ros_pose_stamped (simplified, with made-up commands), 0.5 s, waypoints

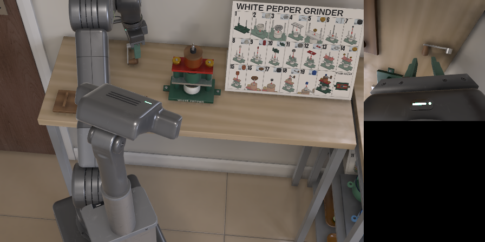R 585 -296 67, 0 -3 -100, 100 -10 0, 36. Base. Camera -630 86 1372, 54 -25 -80, -41 -91 1
pose: {position: {x: 0.5848, y: -0.2957, z: 0.0675}, orientation: {x: 0.740, y: 0.672, z: -0.009, w: 0.009}}
gripper: {position: 0.0360}
base: {forward: 0.0000, left: 0.0000, turn_left: 0.000}

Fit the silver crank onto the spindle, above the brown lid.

pose: {position: {x: 0.5887, y: -0.2960, z: 0.0499}, orientation: {x: 0.806, y: 0.592, z: -0.001, w: -0.001}}
